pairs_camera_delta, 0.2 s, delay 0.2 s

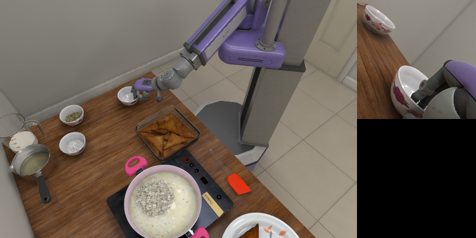R -195 -101 1214, -32 50 81, -90 -42 -10, 7, tips 16 36 121, 24 57 122, 7 57 123, -8 28 65, -17 30 57. Camera 929, 0 -62 -78

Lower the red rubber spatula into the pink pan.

position x=+0 y=+0 z=+0 grip=+16 thumb thumb_x=-1 thumb_y=-7 thumb_z=+1 index index_x=-1 index_y=+8 index_z=+1 middle middle_x=-1 middle_y=+9 middle_z=+0 ring ring_x=-1 ring_y=+2 ring_z=+11 little little_x=+0 little_y=+1 little_z=+9
